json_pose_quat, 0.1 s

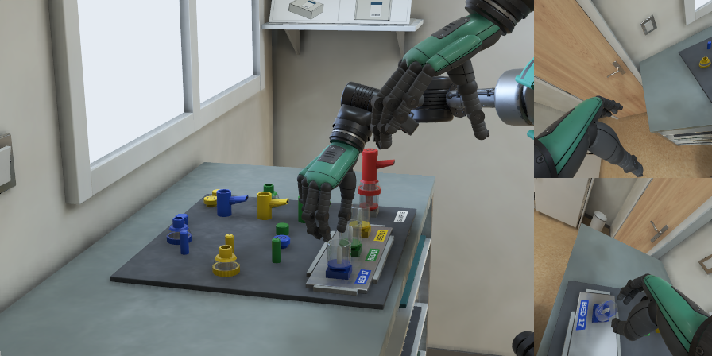R 479 -91 96, 0 2 -100, 73 68 2, 34, tips 15 22 124, 24 71 125, 6 71 125, -10 40 66, -21 39 59. L 422 266 336, -1 0 -100, -100 -3 1, 96, tips 15 12 123, 21 -106 124, 4 -106 125, -13 -107 122, -28 -104 102. Base. Camera 678 1174 553, -7 -96 -28, -100 8 -2
{"right": {"position": [0.479, -0.091, 0.096], "rotation": [0.002, -0.401, -0.916, -0.009], "gripper": 0.034, "thumb": [0.015, 0.022, 0.124], "index": [0.024, 0.071, 0.125], "middle": [0.006, 0.071, 0.125], "ring": [-0.010, 0.040, 0.066], "little": [-0.021, 0.039, 0.059]}, "left": {"position": [0.422, 0.266, 0.336], "rotation": [0.004, 0.718, -0.696, -0.003], "gripper": 0.096, "thumb": [0.015, 0.012, 0.123], "index": [0.021, -0.106, 0.124], "middle": [0.004, -0.106, 0.125], "ring": [-0.013, -0.107, 0.122], "little": [-0.028, -0.104, 0.102]}, "base": [0.000, 0.000, 0.000]}

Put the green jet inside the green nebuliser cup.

{"right": {"position": [0.529, -0.138, 0.098], "rotation": [-0.002, -0.483, -0.876, -0.004], "gripper": 0.027, "thumb": [0.015, 0.025, 0.124], "index": [0.023, 0.067, 0.125], "middle": [0.006, 0.068, 0.125]}, "left": {"position": [0.422, 0.265, 0.336]}}
